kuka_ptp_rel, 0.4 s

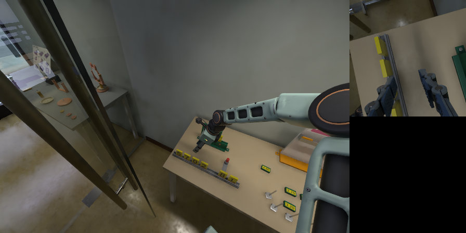R joints -16 49 36 101 -22 31 -48, 378 416 918, -8 27 -96, 96 29 0, 45. Torso joints 434. Base. Camera -23 194 1575, 50 52 -69, 72 -70 0

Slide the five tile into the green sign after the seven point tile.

PTP_REL {A1 -22.21, A2 2.03, A3 -9.56, A4 -9.83, A5 -3.52, A6 11.45, A7 16.26}
